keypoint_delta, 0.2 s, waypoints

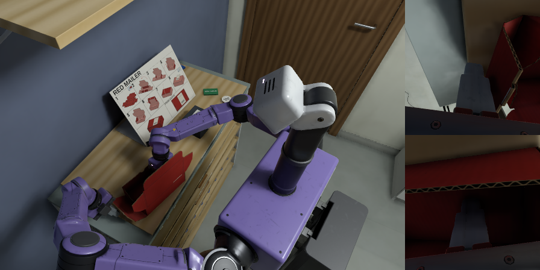R -152 1039 619, -4 97 -25, 65 22 73, 0. L -304 996 445, 35 93 10, 62 -31 72, 0. Base. Camera 1927, 2 77 64, 100 -2 0

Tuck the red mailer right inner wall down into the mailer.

R500513501504501499504501499 L505501512505497503505498504 B500500500
